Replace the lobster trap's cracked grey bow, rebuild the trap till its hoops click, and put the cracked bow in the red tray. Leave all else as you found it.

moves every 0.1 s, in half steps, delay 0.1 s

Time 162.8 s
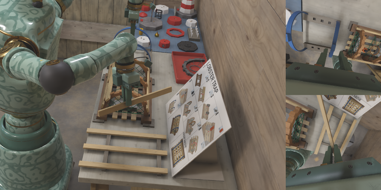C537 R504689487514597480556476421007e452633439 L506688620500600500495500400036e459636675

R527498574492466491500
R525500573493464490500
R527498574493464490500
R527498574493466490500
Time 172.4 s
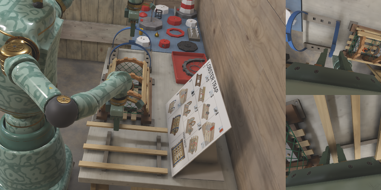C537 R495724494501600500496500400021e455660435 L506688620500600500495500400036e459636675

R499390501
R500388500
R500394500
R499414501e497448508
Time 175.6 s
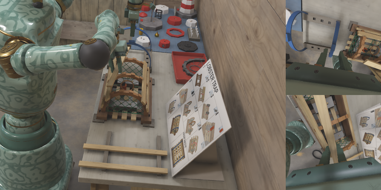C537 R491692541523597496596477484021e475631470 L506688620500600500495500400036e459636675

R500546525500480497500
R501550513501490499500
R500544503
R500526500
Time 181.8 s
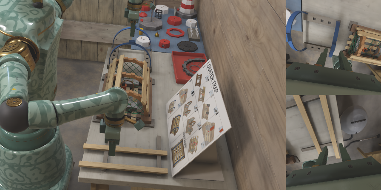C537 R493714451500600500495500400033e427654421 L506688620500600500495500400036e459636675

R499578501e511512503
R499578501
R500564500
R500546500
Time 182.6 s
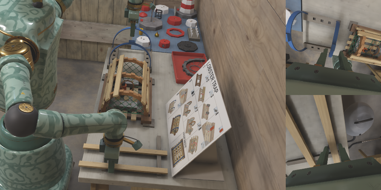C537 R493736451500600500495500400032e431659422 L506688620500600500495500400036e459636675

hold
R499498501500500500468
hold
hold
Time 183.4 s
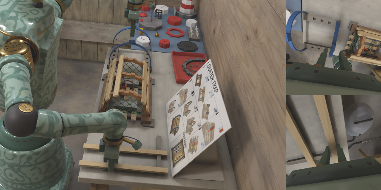C537 R493735451500600500495500400021e430659422 L506688620500600500495500400036e459636675

R499412501
R499396501
R500388500
R500388500
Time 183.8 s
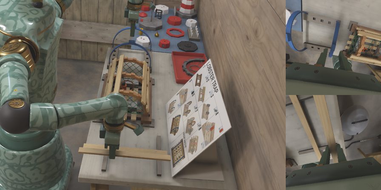C537 R493717451501600500495500400021e427655421 L506688620500600500495500400036e459636675

R499390499
R499400501e504466504 Le500502500
R499422501
R500450500
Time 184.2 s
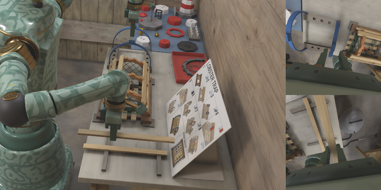C537 R493695451501600500495500400021e427649421 L506688620500600500495500400036e459636675

R500478500
hold
hold
R501498510501490499500
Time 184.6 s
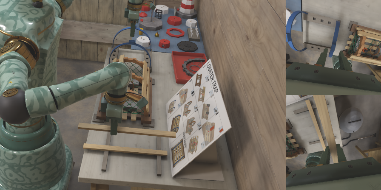C537 R493691451500600500495500400021e428647422 L506688620500600500495500400036e459636675

R504498521503480500500
R506500533506470500500
R508500540506466500500
R510498545506464500500
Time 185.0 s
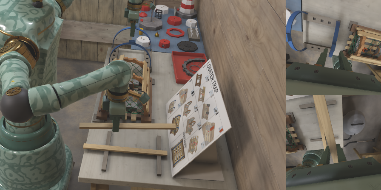C537 R494691456500600502511502401021e429646423 L506688620500600500495500400036e459636675

R510498554507464502500
R514498567507462502500
R518498580507462502500
R521500585506464503500
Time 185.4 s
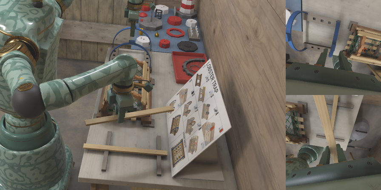C537 R497691468498600506537506407021e436644426 L506688620500600500495500400036e459636675

R521500588506464503500e559480535
R520500587507464502500
R520498587507464502500
R520498587506464503500
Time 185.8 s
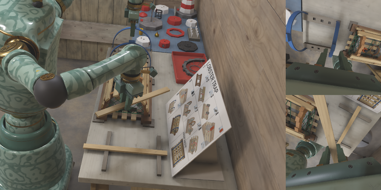C537 R501691486493599508560511421021e449641433 L506688620500600500495500400036e459636675

R520498587506464503500
R520498587504464501500
R520498587503462503500
R518500585504462504500
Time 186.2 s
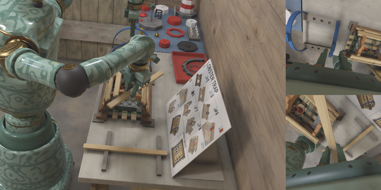C537 R506691504489599508578514440021e461639445 L506688620500600500495500400036e459636675

R518500585504464504500
R520498584504464504500
R521498585504464504500
R521500585503464503500
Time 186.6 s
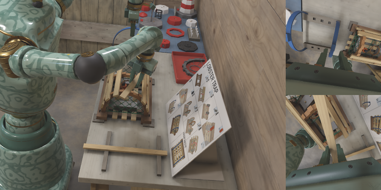C537 R510691522482598507591519463021e472637461 L506688620500600500495500400036e459636675

R520500584501464504500
R517506578501466504500
R514516570503470503500
R510534548501478501500
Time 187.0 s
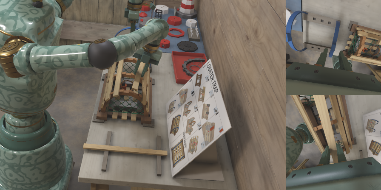C537 R514692539477597503597523488021e479637480 L506688620500600500495500400036e459636675

R504546527500488500500
R500550508
R497542500
R497524497
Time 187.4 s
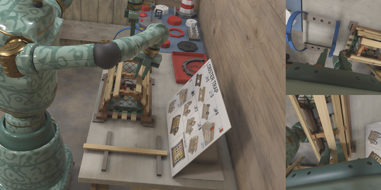C537 R515701545477597501597523495021e482642488 L506688620500600500495500400036e459636675

R497508500
hold
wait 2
R497502500
R496506501501500501500
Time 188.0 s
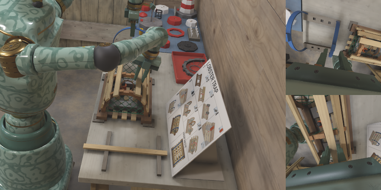C537 R514703545477597501597523495021e482644488 L506688620500600500495500400036e459636675

R496510501
R496510501
R493506501500500503500
R492500500
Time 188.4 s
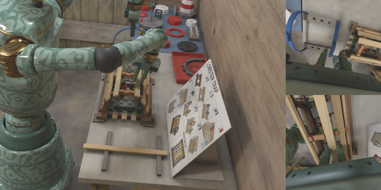C537 R514705545476597501597524495021e482645487 L506688620500600500495500400036e459636675

R492500500500500511500
R494502500502500520500
R496504501502500523500
R497502500501500518500
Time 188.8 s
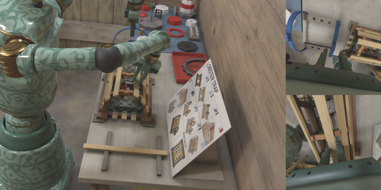C537 R513706545466594502594534496021e483646490 L506688620500600500495500400036e459636675

R499502499500500511500
hold
hold
R499498499499500499510
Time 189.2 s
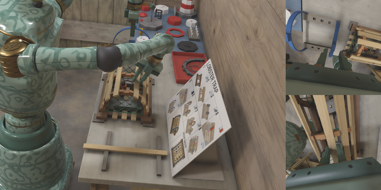C537 R512706545460591502591541496021e483648493 L506688620500600500495500400036e459636675

R499498499500500500508
hold
R504488501500500500500
R511468500
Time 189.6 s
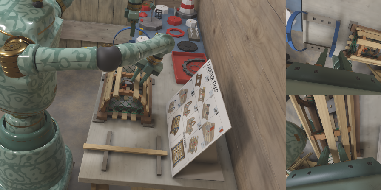C537 R512706545459591502591541496029e483647493 L506688620500600500495500400036e459636675

R520446495499502499500
R526432486500506497500
R515444472499516496500
R497472453499528493500
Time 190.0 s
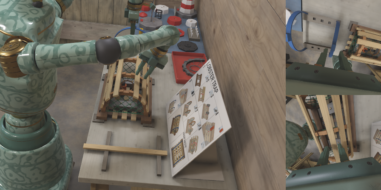C537 R517695543461592503592539493029e482642496 L506688620500600500495500400036e459636675

R481492440499534490500
R476498437499536490500
R476500437497536491500
R477502439496538493500
